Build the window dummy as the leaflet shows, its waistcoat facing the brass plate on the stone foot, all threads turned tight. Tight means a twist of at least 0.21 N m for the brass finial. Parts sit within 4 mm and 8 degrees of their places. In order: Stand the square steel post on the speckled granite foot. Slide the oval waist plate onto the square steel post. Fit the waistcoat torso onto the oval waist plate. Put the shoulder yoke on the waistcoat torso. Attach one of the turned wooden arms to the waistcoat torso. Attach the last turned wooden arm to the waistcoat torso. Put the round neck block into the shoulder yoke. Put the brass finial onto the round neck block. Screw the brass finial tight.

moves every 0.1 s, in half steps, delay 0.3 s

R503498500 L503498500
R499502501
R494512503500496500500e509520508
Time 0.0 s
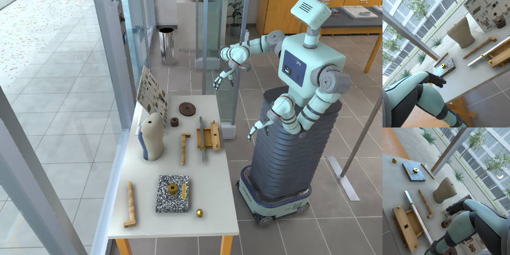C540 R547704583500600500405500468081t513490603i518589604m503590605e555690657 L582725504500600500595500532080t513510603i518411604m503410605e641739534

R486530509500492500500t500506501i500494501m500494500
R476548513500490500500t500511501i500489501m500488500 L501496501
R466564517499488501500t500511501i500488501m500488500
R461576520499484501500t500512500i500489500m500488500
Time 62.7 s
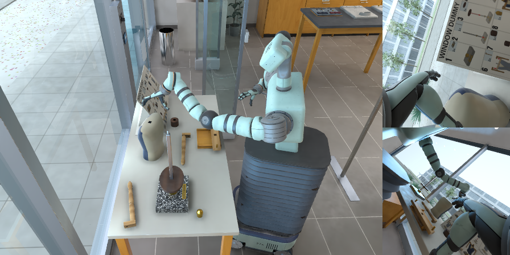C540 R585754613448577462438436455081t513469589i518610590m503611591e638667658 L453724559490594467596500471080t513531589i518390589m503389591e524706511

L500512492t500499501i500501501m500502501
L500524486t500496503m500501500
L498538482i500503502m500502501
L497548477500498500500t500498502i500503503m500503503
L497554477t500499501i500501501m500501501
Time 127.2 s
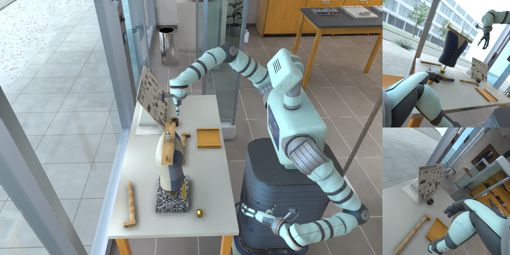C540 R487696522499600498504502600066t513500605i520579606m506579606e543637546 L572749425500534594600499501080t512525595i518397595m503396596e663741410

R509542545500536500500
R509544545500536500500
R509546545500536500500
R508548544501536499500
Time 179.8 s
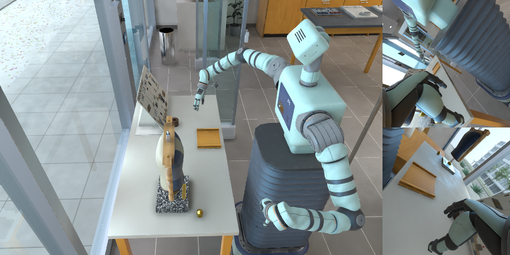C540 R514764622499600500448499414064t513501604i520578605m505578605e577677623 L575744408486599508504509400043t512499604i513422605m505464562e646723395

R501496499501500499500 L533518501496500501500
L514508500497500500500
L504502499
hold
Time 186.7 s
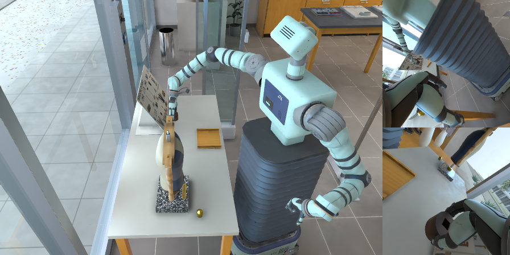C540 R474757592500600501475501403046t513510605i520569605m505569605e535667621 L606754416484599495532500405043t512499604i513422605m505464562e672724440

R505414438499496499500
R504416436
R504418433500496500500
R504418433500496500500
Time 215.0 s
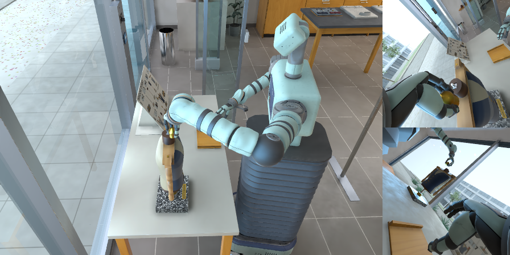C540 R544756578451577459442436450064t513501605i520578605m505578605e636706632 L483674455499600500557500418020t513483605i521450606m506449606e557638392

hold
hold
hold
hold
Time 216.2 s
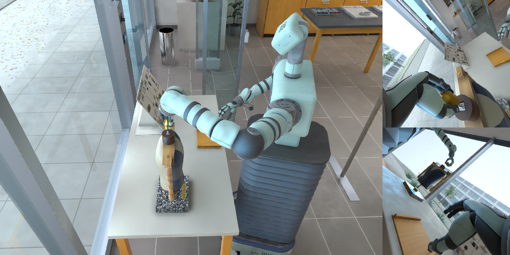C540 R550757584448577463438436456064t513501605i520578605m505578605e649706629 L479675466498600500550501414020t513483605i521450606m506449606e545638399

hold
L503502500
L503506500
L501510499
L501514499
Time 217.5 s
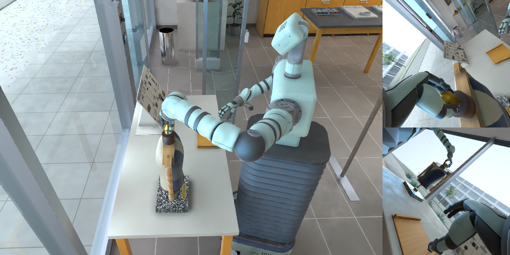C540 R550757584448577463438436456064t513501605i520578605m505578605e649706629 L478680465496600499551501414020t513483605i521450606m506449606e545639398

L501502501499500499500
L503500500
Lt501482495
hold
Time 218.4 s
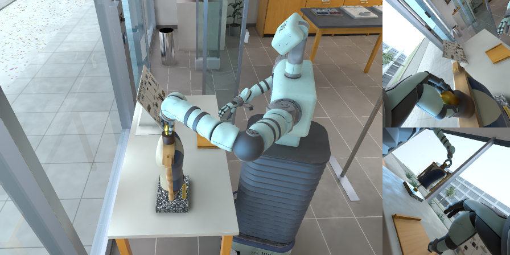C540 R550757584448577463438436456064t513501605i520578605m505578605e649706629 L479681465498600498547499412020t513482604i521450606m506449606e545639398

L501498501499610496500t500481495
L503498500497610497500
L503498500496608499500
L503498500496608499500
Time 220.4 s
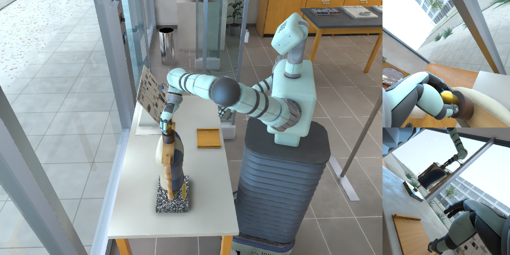C540 R550757584448577463438436456064t513501605i520578605m505578605e649706629 L478681465498600497543503590020t512482604i520450606m505449605e530616432

L504496499499608499500
L504498499500608497500
L504498499500608497500
L503496497500600497500
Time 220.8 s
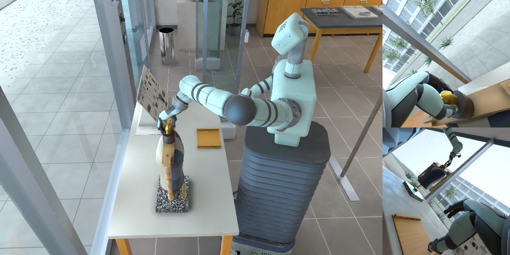C540 R550757584448577463438436456064t513501605i520578605m505578605e649706629 L478681465498600497595503531020t512482604i520450606m505449606e539620414

L500496497501562501500
L500496500501522501500
hold
hold
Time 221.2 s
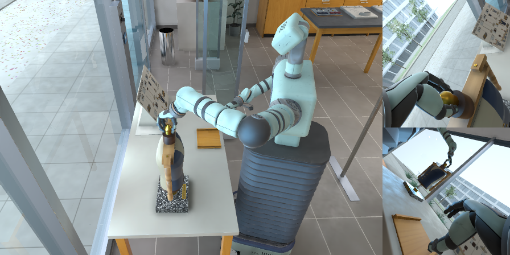C540 R550757584448577463438436456064t513501605i520578605m505578605e649706629 L478681465498600497591501458020t512482604i520450606m505449606e548628401

hold
hold
Lt500486497i499508498m500506498
Lt500495499i500503499m500502499
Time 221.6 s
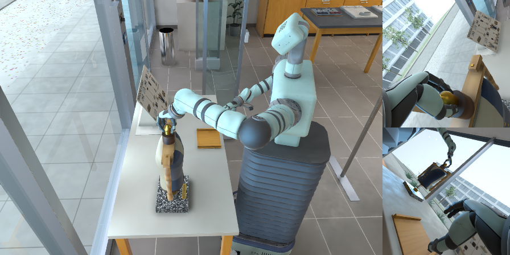C540 R550757584448577463437436456064t513501605i520578605m505578605e649706629 L478681465497600498589501454020t512482604i520450606m505449606e548629400

Lt500501500i500499500m500499500
Lt500501500m500499500
Lt500502500i499498500m500498500
Lt500502500i499498500m500497500
Lt500505500i500493500m500492500
Lt501506500i500488499m500489499
Lt501503500m500491499
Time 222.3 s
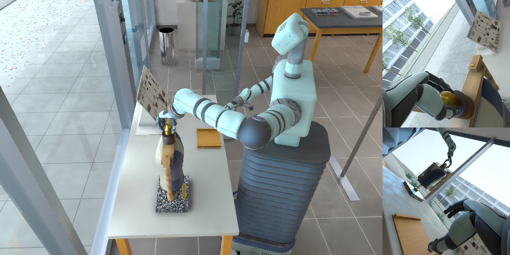C540 R550757584448577463437436456064t513501605i520578605m505578605e649706629 L478681465497600498589501454024t512485604i520448606m505447606e548629400

Lt501499500i500494499m501495499
Lt500496500i500498500
L503498494503500497500t500496500
L504498490504494496500
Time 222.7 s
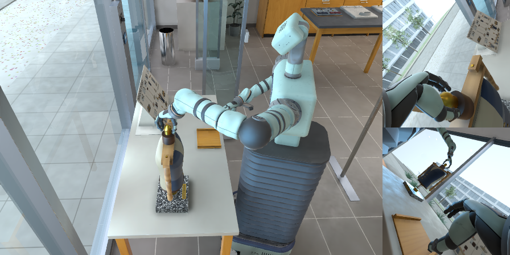C540 R550757584448577463437436456064t513501605i520578605m505578605e649706629 L478681465497600498589501454039t512489604i520437605m505437605e548629400

L506498491503456497500
L504498496501416499500
L500496500500400500500e467464543
L500496503499396501500
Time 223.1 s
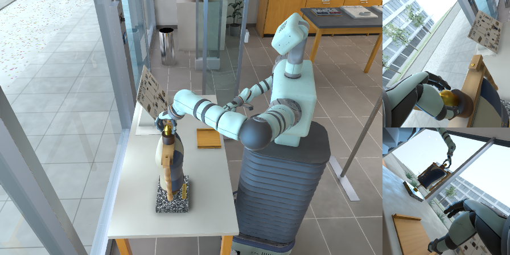C540 R550757584448577463437436456064t513501605i520578605m505578605e649706629 L479682464500600500592500460036t512485604i520436605m506436605e549630400

L501496501499394501500
L501496499499394501500
L501498496497394500500
L503498497497394500500
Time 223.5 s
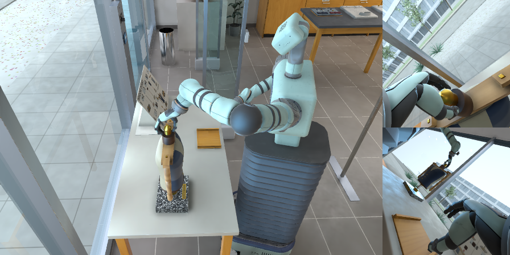C540 R550757584448577463437436456064t513501605i520578605m505578605e649706629 L479681464501600501595499533036t512485604i520436605m506436605e542623408

L504496499499394501500
L504498499500394500500
L501498499499396499500
L501498499499398499500
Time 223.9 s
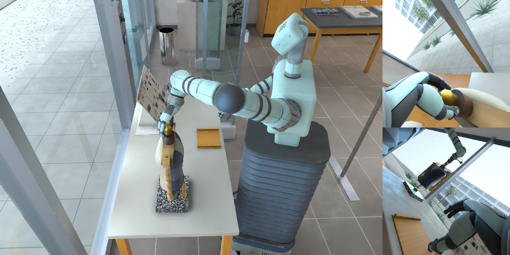C540 R550757584448577463437436456064t513501605i520578605m505578605e649706629 L479681464500600500533500594036t512485604i520436605m506436605e530617429

L504498499500398500500
L503498497499398501500
L503498497500396500500
L503498497500398500500
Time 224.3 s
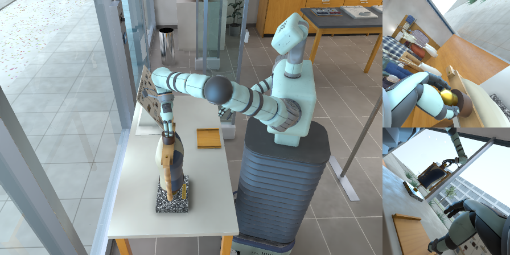C540 R550757584448577463437436456064t513501605i520578605m505578605e649706629 L479681464500600500465500594036t512485604i520436605m506436605e525619439

L503498497500398500500
L503498497500398500500
L503498497500398500500
L503498497500398500500
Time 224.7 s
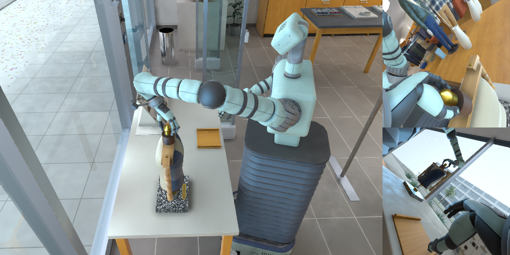C540 R550757584448577463438436456064t513501605i520578605m505578605e649706629 L479681464500600500409500541036t512485604i520436605m506436605e521625442

L504498496500398500500
L504498499501396501500
L503498500501396501500
L503496500501396501500
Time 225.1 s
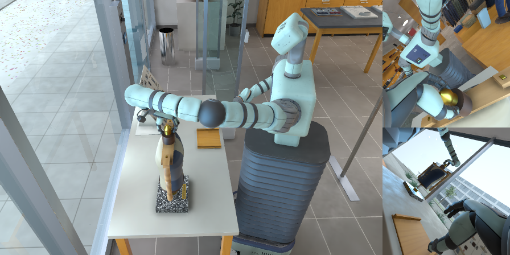C540 R550757584448577463438436456064t513501605i520578605m505578605e649706629 L479681464500600499406500465036t512485604i520436605m506436605e520635430

L503496503500396503500
L503496503500396503500
L501496501501396501500
L501496501503396503500
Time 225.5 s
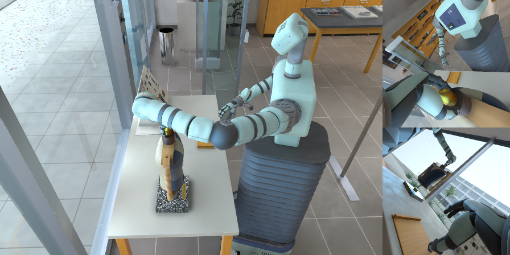C540 R550756584448577463438436456064t513501605i520578605m505578605e649706629 L479682464501600499459499409036t512485604i520436605m506436605e528642412

L503498503501396504500
L503496503500404503500
L503494503503440503500
hold
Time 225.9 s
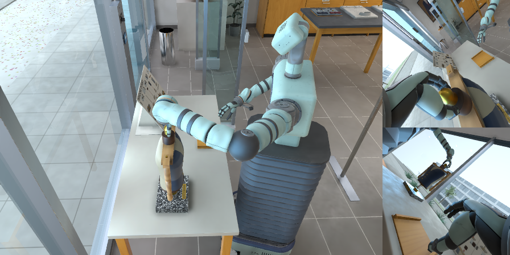C540 R550756584448577463438436456064t513501605i520578605m505578605e649706629 L479682464501600499537499407036t512485604i520436605m506436605e542641400

hold
L501498501500500500500t500498500i500503500m500502500
Lt500495500i500505500m500504500
L503496500
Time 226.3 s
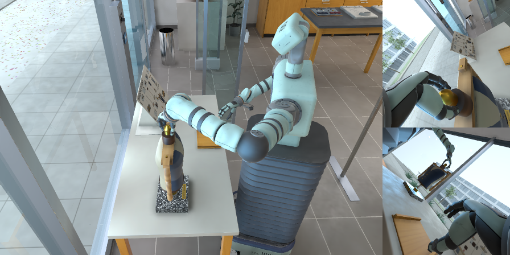C540 R550757584448577463438436456064t513501605i520578605m505578605e649706629 L479681464500600501568501426036t512485604i520436605m506436605e547639397

Lt500496500i500505500m500504500
Lt500496500i500505500m500504500
Lt500496500i500505500m500504500
Lt500496500i500505500m500504500
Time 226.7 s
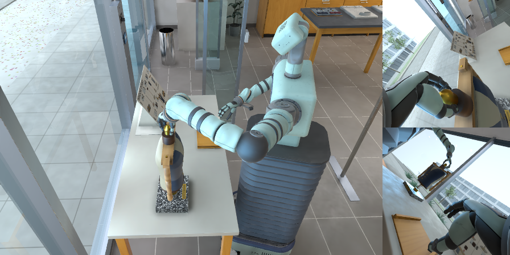C540 R550757584448577463438436456064t513501605i520578605m505578605e649706629 L479681464500600501568500426028t513481604i520441605m506439605e547639397

Lt500501500i500500499m500504500
Lm500504501
Lt501495499i500503499m500501500
Lt501486497i499507499m500503498
Lt501484496i499508499m499503497
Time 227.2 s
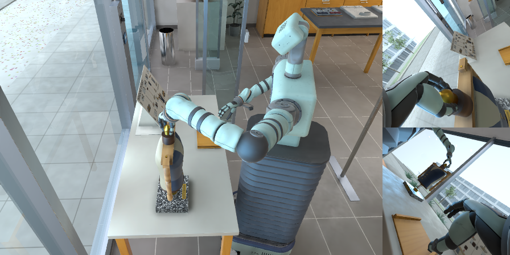C540 R550757584448577463437436456064t513501605i520578605m505578605e649706629 L479681464500600501568500426023t512480605i520445605m506444605e547639397

L504498499500508500500t501486497m499504498
L504498499499544499500m500505498e489496509
L501498499497582500500
L500498500500600500500t501486496i499509498m500506498
L501498499501604501500t500484495i499510497m500507498
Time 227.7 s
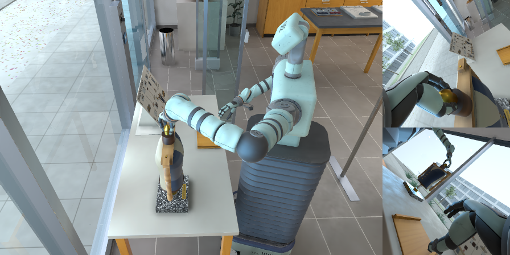C540 R550757584448577463438436456064t513501605i520578605m505578605e649706629 L479681464500600500562500422020t513477604i520445605m505444605e547639397

L501498499501606501500t500483495i498510497m499508498
L501498499500606500500
L503498500499606499500m500508497
L503498500499604501500
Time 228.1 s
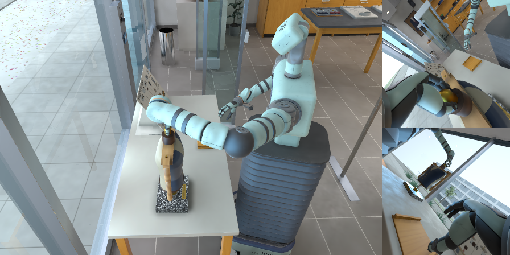C540 R550757584448577463437436456064t513501605i520578605m505578605e649706629 L479682464500600500493500400019t513477604i521446606m505444605e538640403

L503498500499604501500
L503498500497604500500
L501498499497606500500
L501498499499606501500
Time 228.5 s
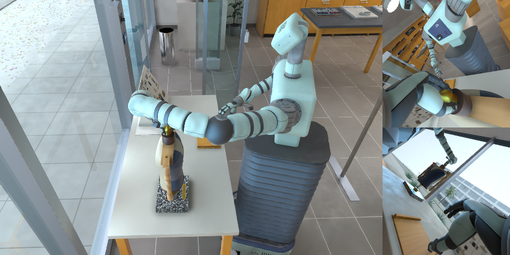C540 R550757584448577463437436456064t513501605i520578605m505578605e649706629 L479682464499600501424500435019t513477604i520446605m505445605e525641417

L501496499499604501500
L503496497497604500500
L503498497496606501500
L501498496499606501500
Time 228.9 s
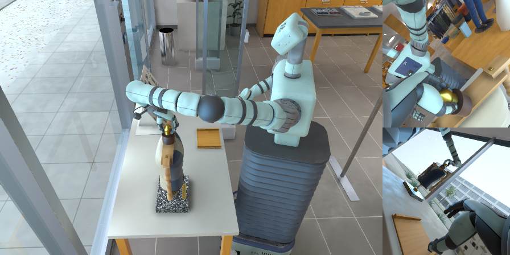C540 R550757584448577463437436456064t513501605i520578605m505578605e649706629 L479682464500600502400500508019t513477604i520446605m506445605e519632434

L501496496499606501500
L500496497499604501500
L500496497500604500500
L501496499500604500500
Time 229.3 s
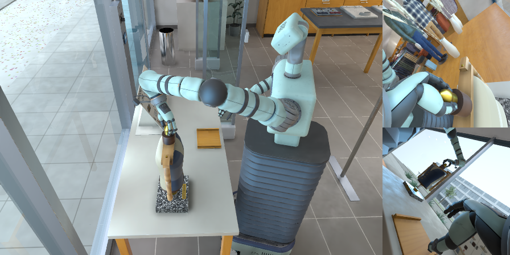C540 R550757584448577463438436456064t513501605i520578605m505578605e649706629 L479681464500600501436500577019t513477605i520446605m506445605e522623442

L503496497501602501500
L503496497501602501500
L501496499500604500500
L501496499500602500500
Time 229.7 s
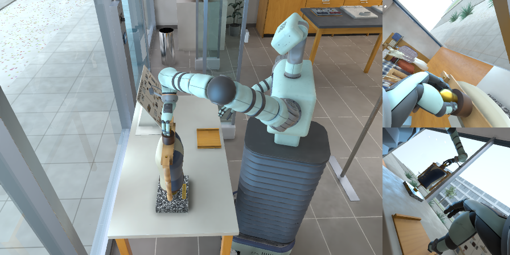C540 R550757584448577463438436456064t513501605i520578605m505578605e649706629 L478681464500600500510500599019t513477605i520446605m506445605e527617436

L503496497501602499500
L503496497501602499500
L501496499503602500500
L501496499503604500500
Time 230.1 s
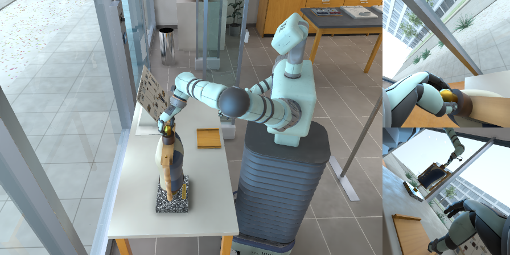C540 R550757584448577463438436456064t513501605i520578605m505578605e649706629 L479682464500600499578500563019t513477605i520446605m506445605e535618421

L501498496501604499500
L501496496503596500500
L500496497504558501500
L499496499501518501500
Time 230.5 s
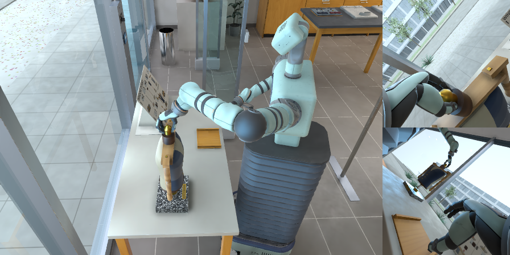C540 R550756584448577463438436456064t513501605i520578605m505578605e649706629 L479682465500600499599499488019t513477605i520446605m506445605e545626404

L500496497500502500500
L501494499
hold
hold
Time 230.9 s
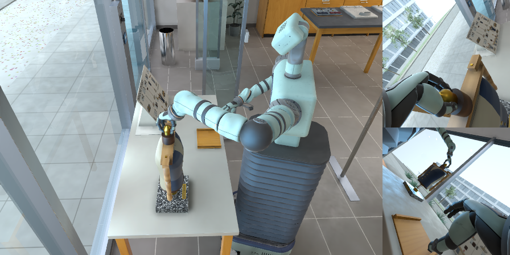C540 R550757583448577463437436456064t513501605i520578605m505578605e649706629 L479682464499600500589501454019t513477605i520446605m506445605e549630399

Lt499484495i499510497m500507498
hold
hold
hold
Lt500492498i499505499m500504499
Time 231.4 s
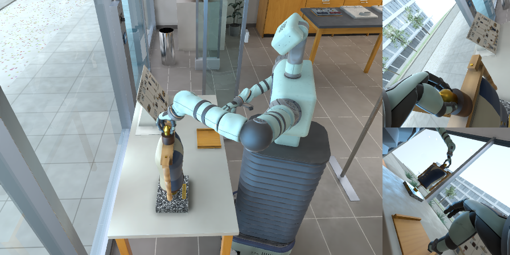C540 R550757584448577463437436456064t513501605i520578605m505578605e649706629 L479682464499600500589501454019t512477604i520446605m506444605e549630399

Lt501500500i499500500m500501500
Lt500501500i500499500m500499500
Lt500501500i500498500m500498500
Lt500501500i500498500m500497500
Lt500502500i500497500m500497500
Lt500507500i500492500m500494500
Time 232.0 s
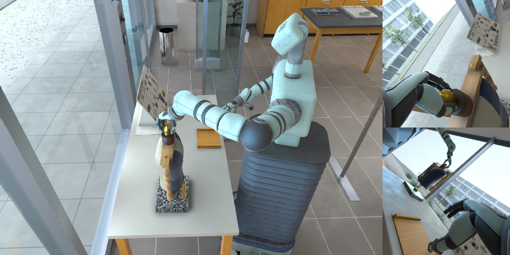C540 R550757584448577463438436456064t513501605i520578605m505578605e649706629 L479681464499600500589501454023t512479605i520445606m506443606e549630399

Lt500506500
Lt501504500
hold
L504496499
hold
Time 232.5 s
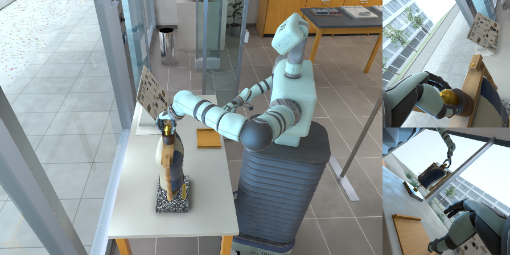C540 R550757584448577463437436456064t513501605i520578605m505578605e649706629 L479681464499600500589501454033t512484605i521438606m506437606e549630399

hold
L501498499
L501498499499476499500
L501498499499434499500
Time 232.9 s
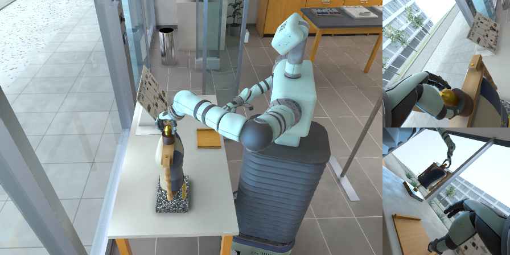C540 R550757584448577463438436456064t513501605i520578605m505578605e649706629 L479681464499600500589501454036t513485605i521436606m506436606e549630399

L503498500500406500500e472468537
L501496501501396501500
L501494501499394501500
L500496500499394501500
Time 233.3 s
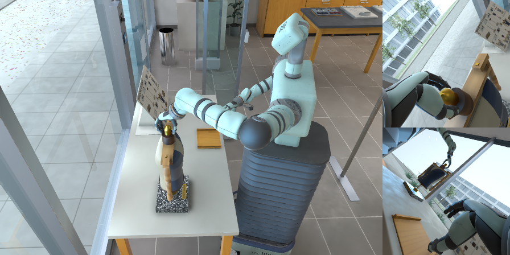C540 R550757583448577463437436456064t513501605i520578605m505578605e649706629 L479682464501600499597499475036t513485605i521436606m506436606e548629401

L501498499499396501500
L503498497497396500500
L504496499499394499500
L504496499500394500500
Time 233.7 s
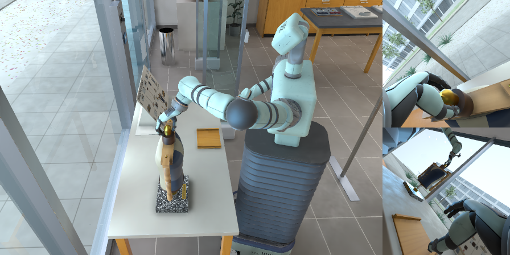C540 R550757584448577463437436456064t513501605i520578605m505578605e649706629 L478681464500600501586499551036t513485605i521436606m506436606e538621414

L503498500497396500500
L503498500499396499500
L503498497500396500500
L503498497500398500500
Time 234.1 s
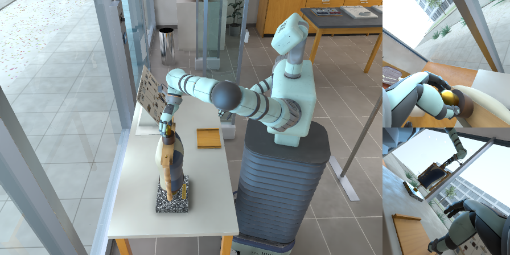C540 R550757584448577463437436456064t513501605i520578605m505578605e649706629 L478681463500600501524499597036t513485605i521436606m506436606e529617430

L503498497500398500500
L503498497500398500500
L503498497500398500500
L504498499500398500500
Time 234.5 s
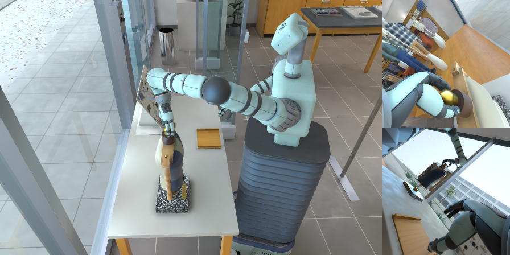C540 R550757584448577463437436456064t513501605i520578605m505578605e649706629 L479681464500600500447500585036t513485605i521436606m506436606e523621441

L503498497500398500500
L503498497500398500500
L503498497500398500500
L503498497501396501500
